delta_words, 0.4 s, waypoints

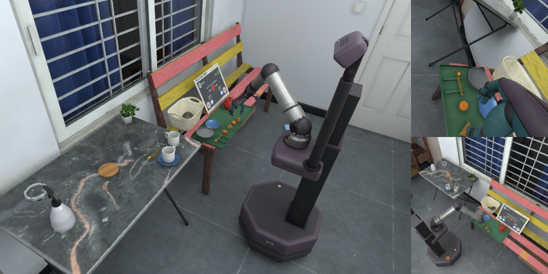R 295 1101 1689, 0 100 0, -95 0 -33, 50, tips 15 15 124, 24 79 125, 6 80 125, -10 40 66, -21 39 60. Base. Camera 1771, 4 62 79, 100 -7 0

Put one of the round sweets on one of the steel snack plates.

R right 11 down 64 away 94 cw 28 open 1t500500500i500500500m500500500r500500500l500500500 B500500500
